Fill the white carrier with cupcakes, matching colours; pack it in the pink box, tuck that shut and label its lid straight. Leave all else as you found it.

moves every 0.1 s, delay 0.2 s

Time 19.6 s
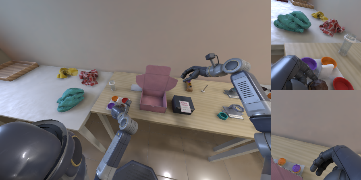C545 R579591368444582510518500598026t515526624i523567625m506567625r490540566l479539559e611582266 L474637343518565574597500476020t515478625i515430626m506456566r490458558l478459553e458634233

hold
hold
L499500500t500497499i501503499
L499499500t499500500i499500500
Lt500501500i500498500
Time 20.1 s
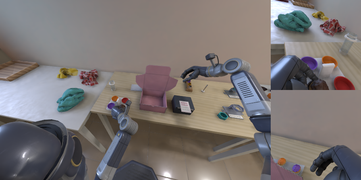C545 R579592368444582510518500598026t515526624i523567625m506567625r490540566l479539559e611582266 L474638343519564574597500476020t516478625i515431626m506456566r490458558l478459553e458633233

L499497499t500503500i500497500
L498494497t500504500i500496500
L498489496t500507500i500491500m500500502r500500502l500500501
L499480497500503501500t500514500i500485500m500500505r500502503
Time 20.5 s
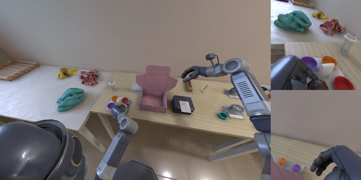C545 R579592368444582510518500598026t515526624i523567625m506567625r490540566l479539559e611582266 L474637343519564574597500476024t515481625i515428625m506456566r490458558l478459553e458634233

L499472500500506501500t500520500i500479500m500500506r500502504l501503503
L502476511499511501500t500524499i501480500m500500505r500502504l501502503
L504484523498515502500i501485499m500500504l501501503
L505490529499517502500t500510498i501490498r500500502l500500502
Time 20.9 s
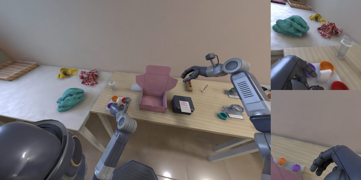C545 R579591368444582510518500598026t515526624i523567625m506567625r490540566l479539559e611582266 L474628343523565573595501470051t515499625i515408626m506456571r490460562l478461555e455635240

L505495530499518502500t500503499i500495498r500500502l500500502
L506498529498518502500
L506500529498518502500r500499502l501500502
L506502530498518502500
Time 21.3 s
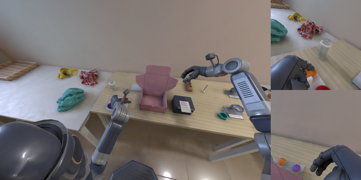C545 R579592368444582510518500598026t515526624i523567625m506567625r490540566l479539559e612582265 L477624356538568563584503446070t515512623i515397625m506456574r490460565l478461558e448637254

L506503531498517502500e476494534
L506503531499517502500e474491534
L506504531499518502500
L507505530498518502500
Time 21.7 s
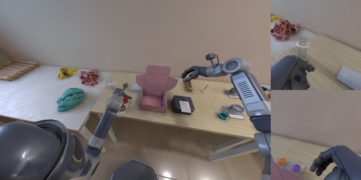C545 R579592368444582510518500598026t515526624i523567625m506567625r490540566l479539559e612582265 L481626369551571548566503425069t515512623i515399625m506456574r490460566l479461560e439635269

L507504530498517502500
L507504531498517502500
L507505531498517502500
L507505530499518502500
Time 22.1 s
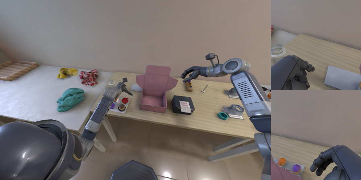C545 R579592368444582510518500598026t515526624i523567625m506567625r490540566l479539559e612582265 L485628382559575531543503410069t515512623i515399625m506456574r490460566l479461560e429628284

L507505530499518502500e487473535
L507505531498517502500e492470537
L507505529498516502500e500471535
L506504523499512501500e505478527
